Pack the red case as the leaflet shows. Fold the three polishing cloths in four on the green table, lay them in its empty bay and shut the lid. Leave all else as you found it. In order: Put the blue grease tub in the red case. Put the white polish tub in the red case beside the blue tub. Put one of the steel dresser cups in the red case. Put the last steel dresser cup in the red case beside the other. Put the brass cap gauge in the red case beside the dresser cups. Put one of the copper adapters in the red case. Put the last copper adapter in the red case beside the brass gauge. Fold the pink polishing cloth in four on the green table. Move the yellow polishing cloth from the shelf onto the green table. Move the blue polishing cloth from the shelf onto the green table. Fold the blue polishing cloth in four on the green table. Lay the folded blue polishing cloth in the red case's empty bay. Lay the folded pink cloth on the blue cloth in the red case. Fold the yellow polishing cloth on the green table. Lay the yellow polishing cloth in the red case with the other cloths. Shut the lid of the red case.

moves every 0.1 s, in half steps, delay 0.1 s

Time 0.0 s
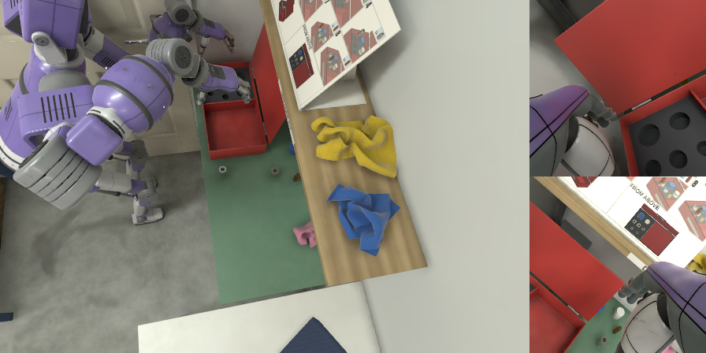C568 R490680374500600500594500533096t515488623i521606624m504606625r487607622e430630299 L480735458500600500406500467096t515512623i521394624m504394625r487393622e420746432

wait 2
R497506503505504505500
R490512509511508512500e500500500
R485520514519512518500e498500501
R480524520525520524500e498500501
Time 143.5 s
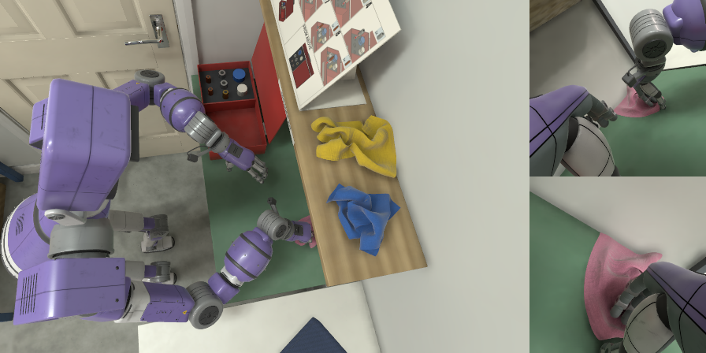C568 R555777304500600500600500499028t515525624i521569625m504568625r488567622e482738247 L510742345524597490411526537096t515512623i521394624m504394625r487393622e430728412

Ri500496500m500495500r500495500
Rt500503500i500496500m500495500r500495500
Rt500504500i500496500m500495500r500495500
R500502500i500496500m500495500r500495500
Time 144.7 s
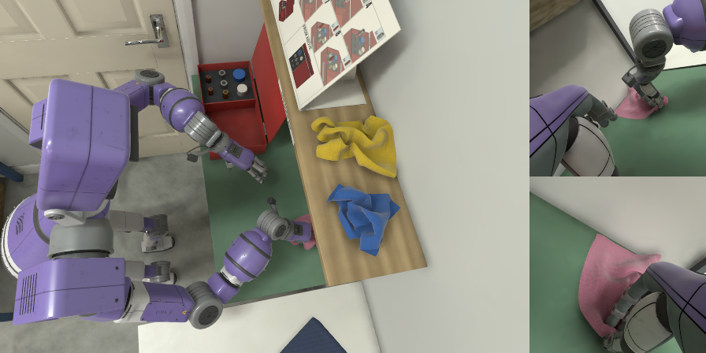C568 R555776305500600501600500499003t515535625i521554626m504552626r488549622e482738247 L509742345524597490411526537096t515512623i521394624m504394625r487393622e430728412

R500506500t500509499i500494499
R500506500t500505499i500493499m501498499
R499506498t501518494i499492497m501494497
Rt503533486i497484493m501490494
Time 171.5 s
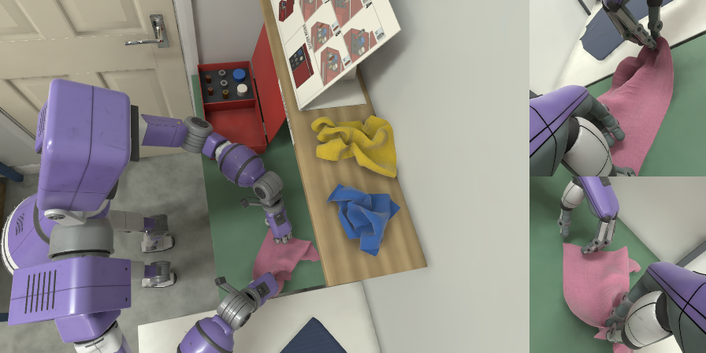C568 R524765261499600500585501552000t515542625i522553627m504549626r488547622e454722192 L536773304500600500449500586034t515478625i521429625m504428625r488428622e469732372

L500510506
L498512509
L498512507
L497508505
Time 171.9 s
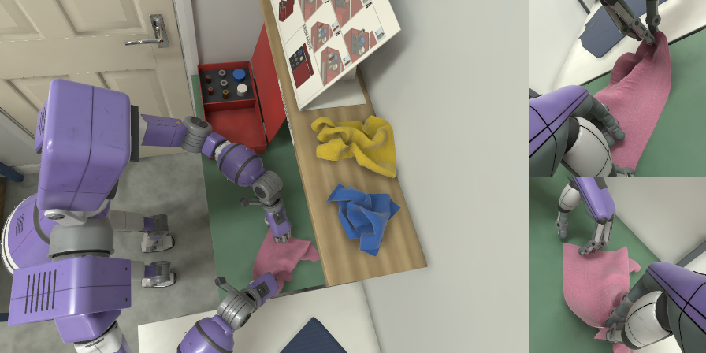C568 R524765261499600500585501552000t515542625i522553627m504549626r488547622e454722192 L535775305500600500449500586034t515478625i521429625m504428625r488428622e468733373

L499506502
hold
hold
hold
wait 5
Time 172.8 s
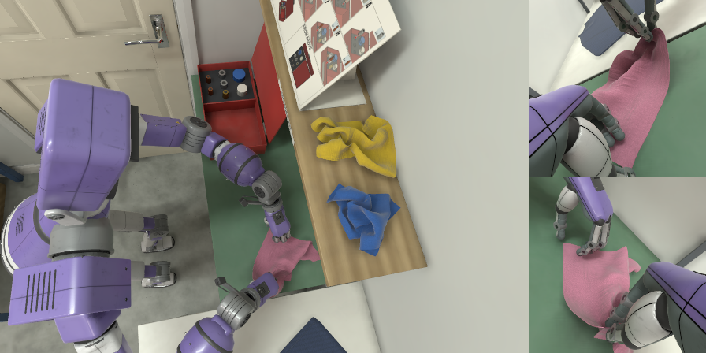C568 R524765261499600500585501552000t515542625i522553627m504549626r488547622e454722192 L535775306500600500449500586034t515478625i521429625m504428625r488428622e467733373

hold
L500502500
L500504500
L500506500
L500506500
L500506500
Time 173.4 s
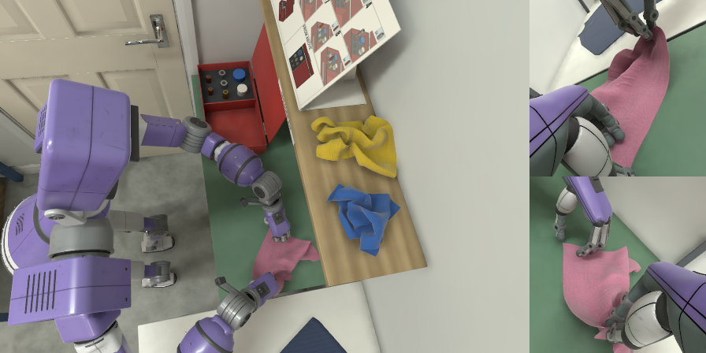C568 R524765261499600500585501552000t515542625i522553627m504549626r488547622e454722192 L535777306500600500449500586034t515478625i521429625m504428625r488428622e467733373

L500506500
L500506500
L500500500
hold
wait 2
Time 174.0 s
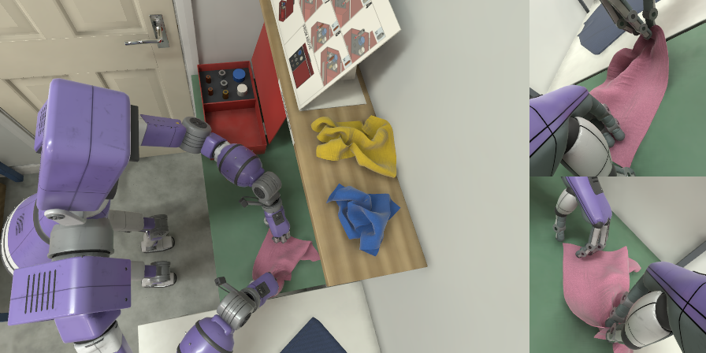C568 R524765261499600500585501552000t515542625i522553627m504549626r488547622e454722192 L535777306500600500449500586034t515478625i521429625m504429625r488428622e467734373

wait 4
Lm500499500
hold
hold
Lt500495500i500505500m500504500r500505500
Lt500494500
Li500505500m500505500r500505500
Lt500495500i500505500m500505500r500505500
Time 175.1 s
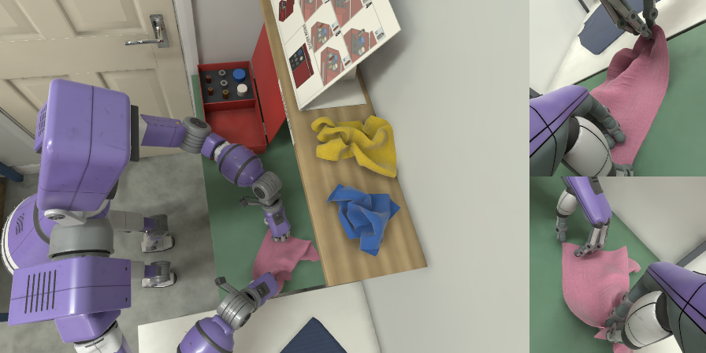C568 R524765261499600500585501552000t515542625i522553627m504549626r488547622e454722192 L535777306500600500449500586023t515472625i521434625m504433625r488433622e467734373

Lt500495500i500505500m500505500r500505500
L500502500i500506500m500505500r500505500
L500504500t500495500i500506500m500505500r500505500
Lt500495500i500506500m500505500r500505500
